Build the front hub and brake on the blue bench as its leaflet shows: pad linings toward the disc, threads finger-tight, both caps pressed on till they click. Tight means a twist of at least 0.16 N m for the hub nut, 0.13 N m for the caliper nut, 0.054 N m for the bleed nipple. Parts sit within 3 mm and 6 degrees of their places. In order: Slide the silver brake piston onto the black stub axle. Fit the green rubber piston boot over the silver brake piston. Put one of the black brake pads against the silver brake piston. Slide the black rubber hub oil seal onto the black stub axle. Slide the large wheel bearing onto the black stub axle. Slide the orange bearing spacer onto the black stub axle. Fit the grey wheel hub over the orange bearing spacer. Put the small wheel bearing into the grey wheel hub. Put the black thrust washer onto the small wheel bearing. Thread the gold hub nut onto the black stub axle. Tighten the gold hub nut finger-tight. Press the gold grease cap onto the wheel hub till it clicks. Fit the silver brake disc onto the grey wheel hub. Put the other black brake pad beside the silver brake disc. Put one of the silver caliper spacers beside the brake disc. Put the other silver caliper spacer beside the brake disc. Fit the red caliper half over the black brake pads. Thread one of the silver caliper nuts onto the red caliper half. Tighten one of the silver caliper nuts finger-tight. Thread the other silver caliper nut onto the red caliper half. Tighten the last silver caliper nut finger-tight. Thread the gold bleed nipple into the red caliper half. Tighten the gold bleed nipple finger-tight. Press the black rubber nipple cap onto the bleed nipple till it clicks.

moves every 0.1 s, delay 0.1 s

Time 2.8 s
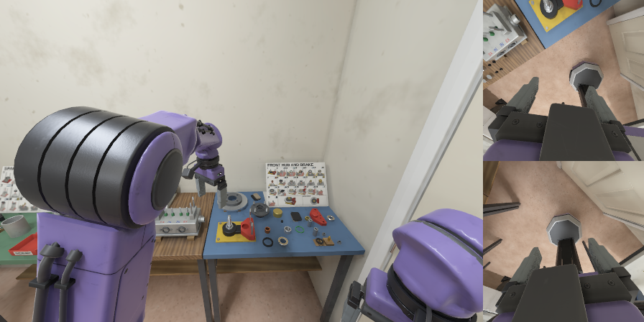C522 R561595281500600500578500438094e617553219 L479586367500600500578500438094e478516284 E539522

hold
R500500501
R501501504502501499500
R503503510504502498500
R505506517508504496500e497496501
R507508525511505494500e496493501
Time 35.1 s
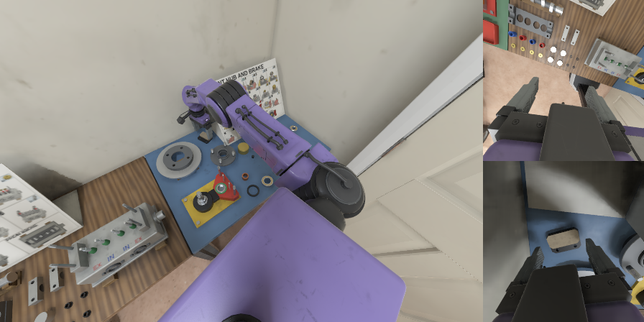C556 R456659398500600500581500441084e498567336 L364574220500600500570500572094e446504211 E454556

R501519499
R500510500
hold
R500501500
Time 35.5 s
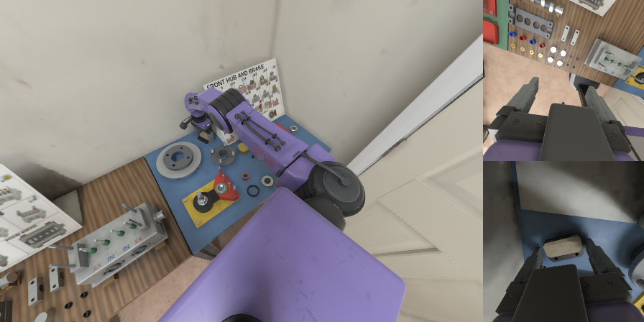C556 R456665398500600500581500441084e498571336 L364574220500600500570500572094e447504211 E454556

hold
hold
hold
R500500500500500500460
R500500500500500500460
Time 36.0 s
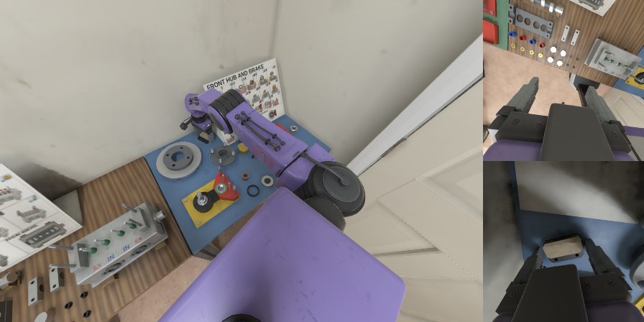C556 R456665398500600500581500441073e498571336 L364574220500600500570500572094e447504211 E454556

R500500500500500500460
R500500500500500500490
R500494500500500500490
R500484500500500500490
R500470500
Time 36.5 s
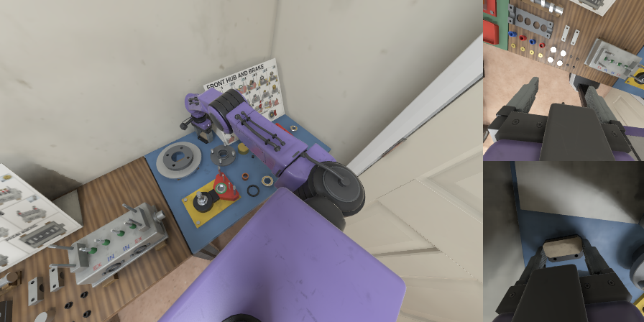C556 R456664398500600500581500441072e498570336 L364574220500600500570500572094e447504211 E454556

R500460499
R501454496500495500500
R503454491500487500500
R508459480500473499500
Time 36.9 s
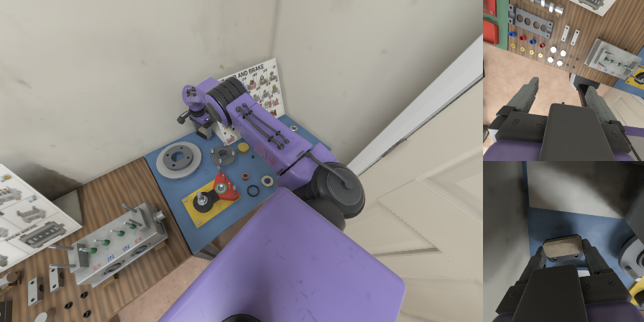C556 R456652397500600500582501443072e498557334 L364574220500600500570500572094e447504211 E454556

R514465466500459499500
R519471453500449499500
R522475445500443499500
R523479441499441499500
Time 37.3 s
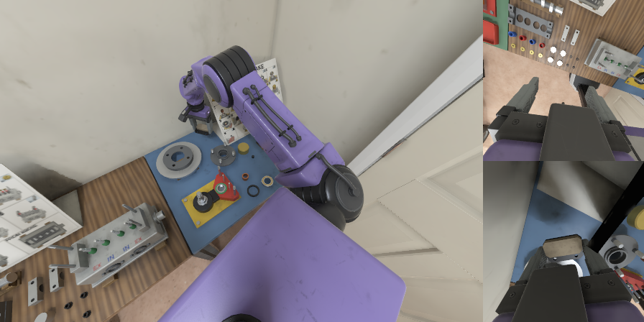C556 R461641387500600501599501485072e502537327 L364574220500600500570500572094e447504211 E454556

R523481440499440499500
R523482441499441499500
R523482441499441500500
R523482440499441500500
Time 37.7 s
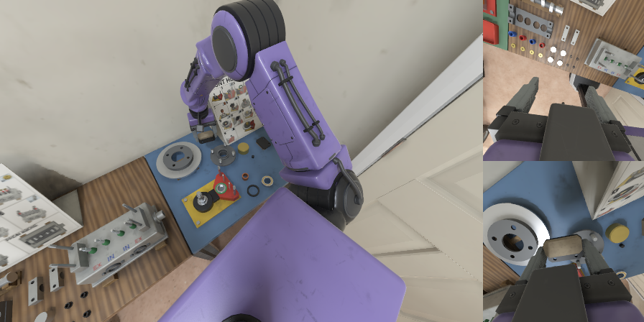C556 R468635368500600501587500549072e512522320 L364574220500600500570500572094e446504211 E454556

R524483440499440500500
R524485440500440499500e542474487
R524488440500440499500e542478489
R523492439500440499500
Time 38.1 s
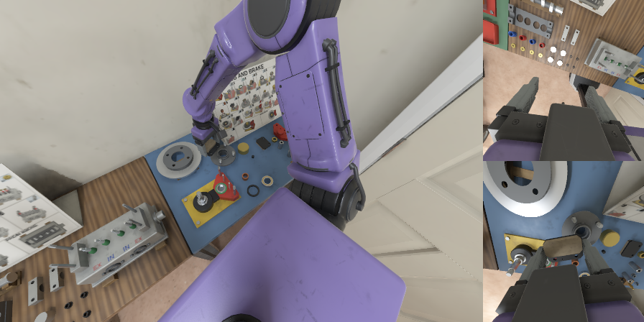C556 R476629348499600500537500593072e525512316 L364574220500600500570500572094e446504211 E454556

R523498439499440500500
R522508443499442500500
R520521450499444500500
R515529463500454500500
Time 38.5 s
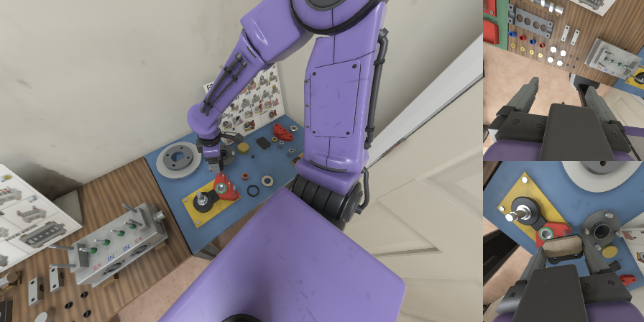C556 R483630329500600500471500596072e534509315 L364574220500600500570500572094e446504211 E454556

R509530477500470500500
R504523489
hold
R501504498500499500500
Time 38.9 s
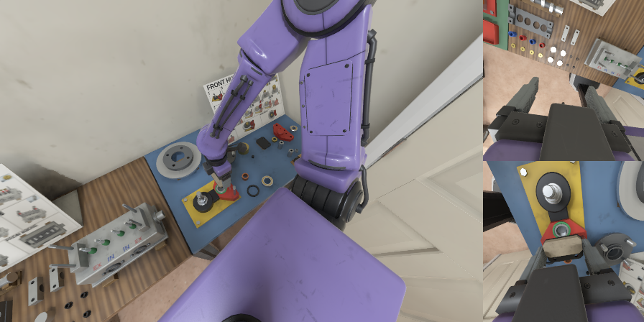C556 R486639321500600500441500581071e529512316 L364574220500600500570500572094e447504211 E454556

hold
hold
R500500500
hold
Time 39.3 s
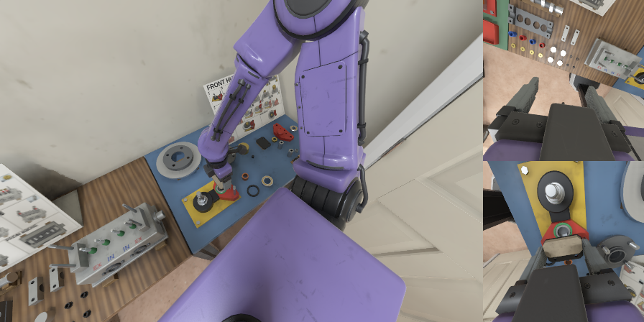C556 R486639321500600500440500580071e529512316 L364574220500600500570500572094e446504211 E454556

R500501500
R500502500
R501504500
R500505500
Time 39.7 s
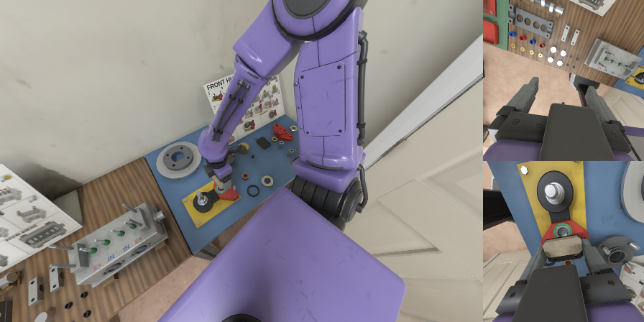C556 R486640321500600500440500580071e528512317 L364574220500600500570500572094e447504211 E454556

R500506500
R500506500
R500507500
R500507500
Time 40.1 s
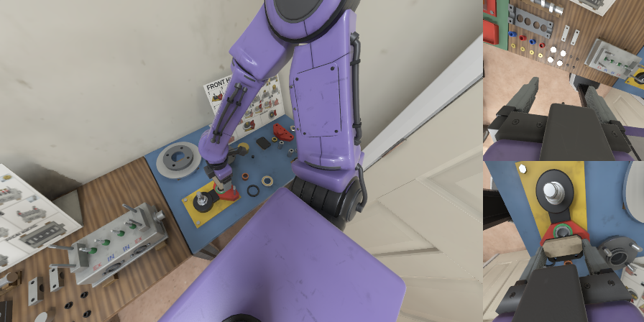C556 R487642321500600500440500580071e525513317 L364574220500600500570500572094e447504211 E454556

R500507500
R500506500
R500506500
R500507500
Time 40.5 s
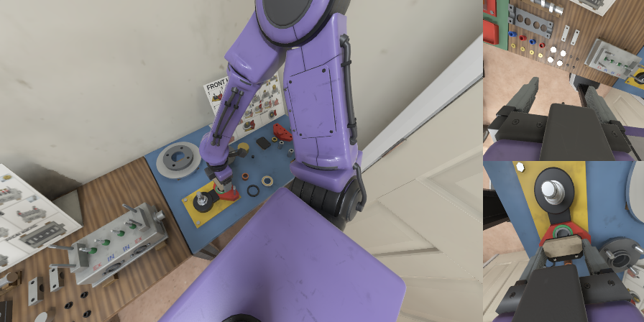C556 R486645321500600500440500580071e523514317 L364574220500600500570500572094e447504211 E454556

R500507500
R500507500
R500507499
R500506499
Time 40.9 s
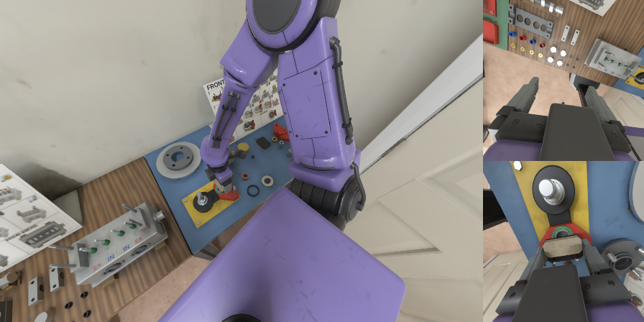C556 R486647321500600500440500580071e520515318 L364574220500600500570500572094e447504211 E454556

R501506499
R500506500
R501507500
R500507500
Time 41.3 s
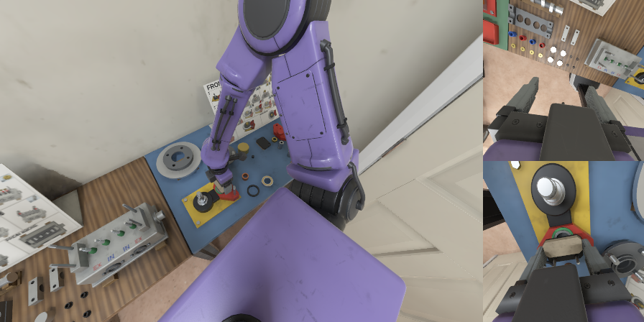C556 R486649321500600500440500580071e518517318 L364574220500600500570500572094e447504211 E454556

R500507500
R500507500
R500507500
R500506500
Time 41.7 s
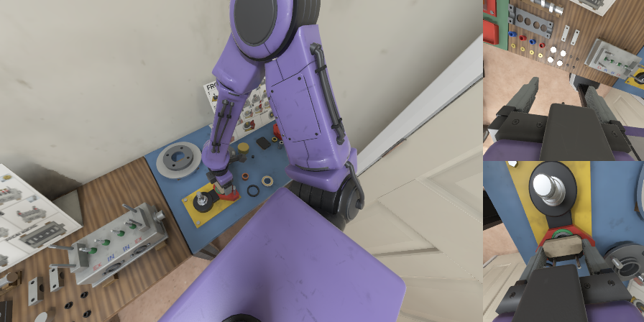C556 R487652321500600500440500580071e515518318 L364574220500600500570500572094e447504211 E454556

R500506500
R501506500
hold
R500502500
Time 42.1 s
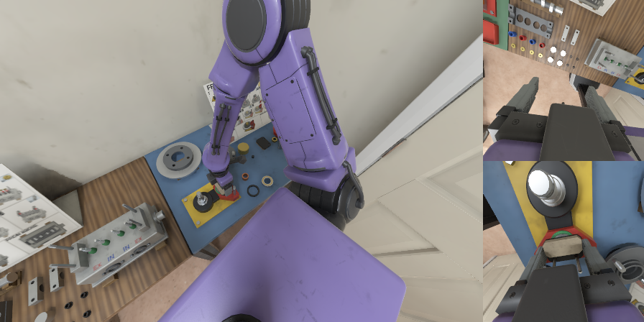C556 R487654321500600500440500580071e513520318 L364574220500600500570500572094e447504211 E454556

hold
hold
hold
R500500500
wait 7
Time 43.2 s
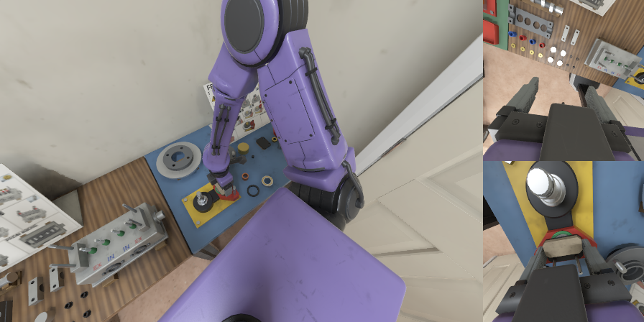C556 R486654321500600500440500580071e513520318 L364574220500600500570500572094e447504211 E454556

R500500500500500500514
R500500500500500500508
hold
hold
R500498500
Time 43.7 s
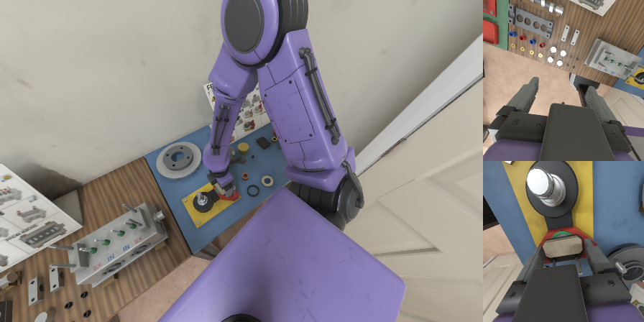C556 R486654321500600500440500580079e513520318 L364574220500600500570500572094e447504211 E454556

R500492500
R500482500
R500468500
R500458500
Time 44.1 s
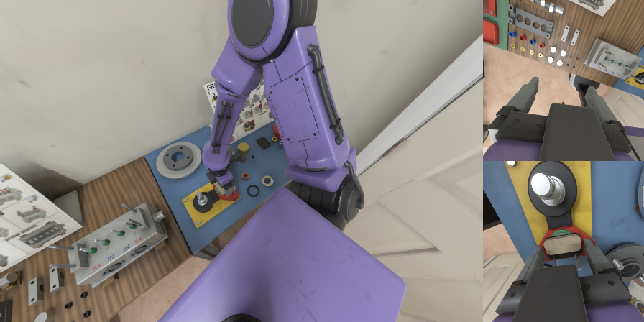C556 R487649321500600500440500580079e518517318 L364574220500600500570500572094e447504211 E454556

R500454499
R501458499
R501467500
R500477500
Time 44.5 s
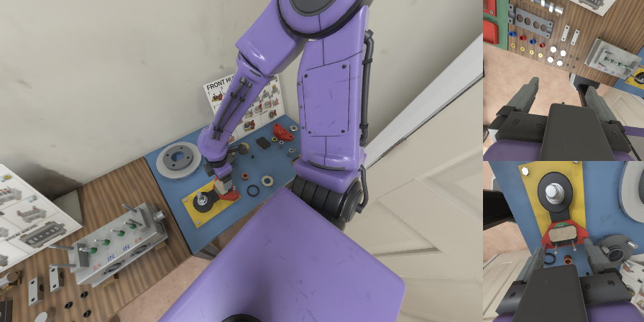C556 R486635321499600500440499580079e532510316 L364574220500600500570500572094e446504211 E454556

R500487500
hold
hold
R500500500
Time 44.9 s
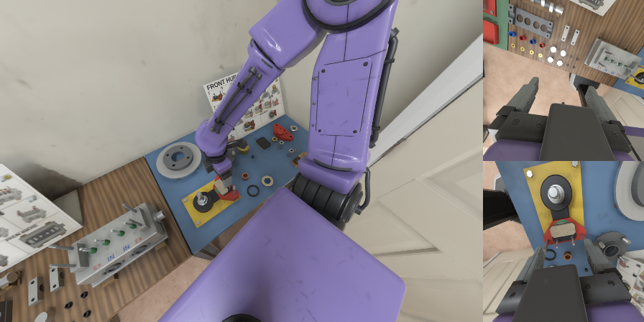C556 R487632321500600500440500580079e536509315 L364574220500600500570500572094e446504211 E454556

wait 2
B500500494
B500500479
L500500501 B500500460
B500500448
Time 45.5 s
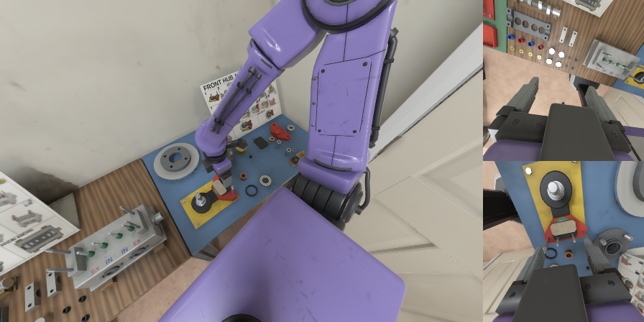C556 R487632321500600500440500580079e536509315 L364574220500600500570500572094e447504211 E454556

R502500501 L501499503 B500500449
B500500462
L500500499 B500500481
hold
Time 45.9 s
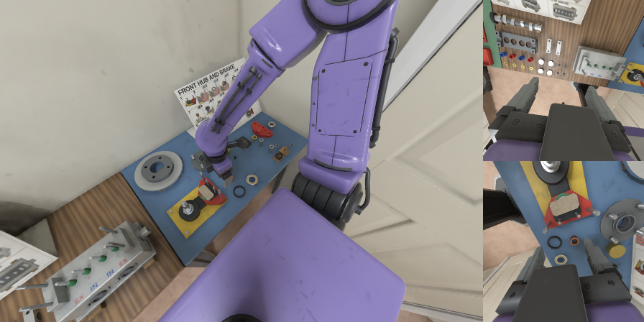C556 R487632321500600500440500580079e536509314 L364573220500600500570500572094e446504210 E454556

R498500498 L499501496
hold
hold
hold
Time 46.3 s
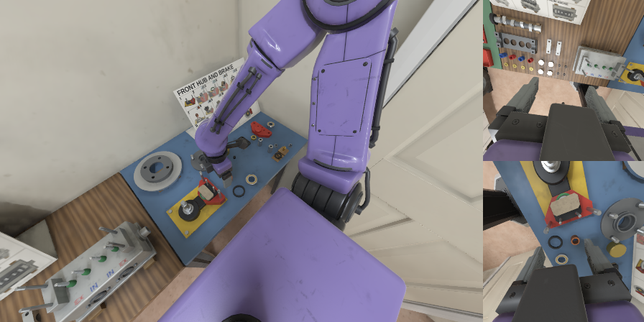C556 R487632321500600500440500580079e536509315 L364574220500600500570500572094e447504211 E454556

hold
hold
hold
R503499500499495501500
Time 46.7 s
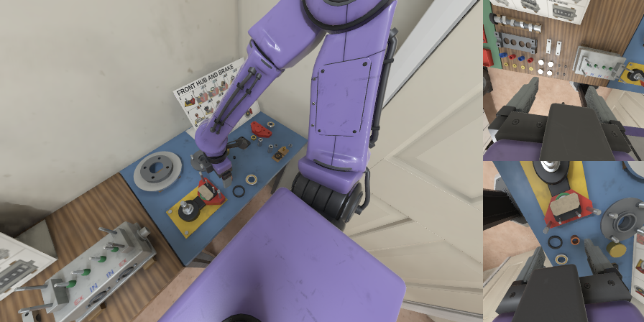C556 R487632321500600500440500580079e536509315 L364574220500600500570500572094e447504211 E454556

R508501499498488502500
R516511499496476504500
R522524498495465505500
R527535497492457506500
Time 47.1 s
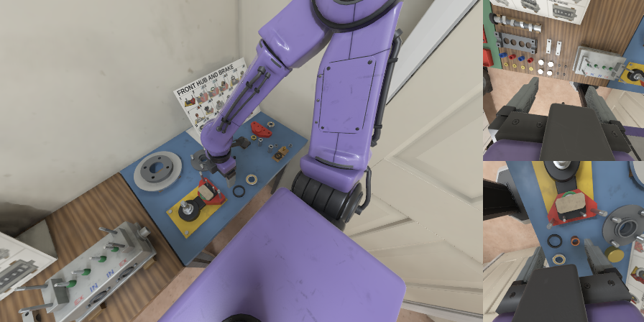C556 R490635321497600496424500565079e541512321 L364574220500600500570500572094e446504211 E454556

R528540496491453505487
R528541496490453504500
R526539496492457503500
R520532497494467502500
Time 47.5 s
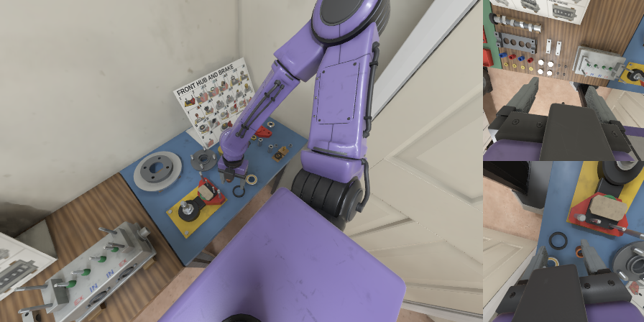C556 R499648319497599483402500518066e549526336 L364574220500600500570500572094e446504211 E454556

R513523498496478501500
R507513499
hold
R501502500
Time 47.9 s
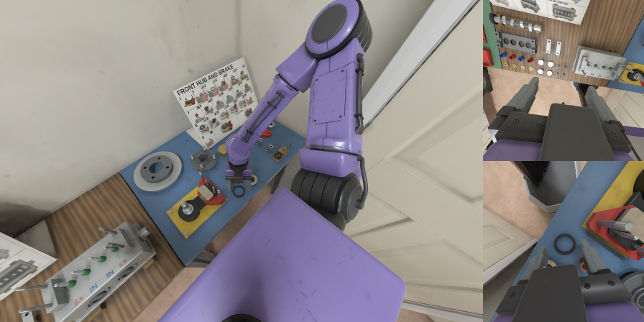C556 R503654319500598479400500499066e550532340 L364574220500600500570500572094e447504211 E454556

hold
hold
hold
R499507500
R498515500e491510508
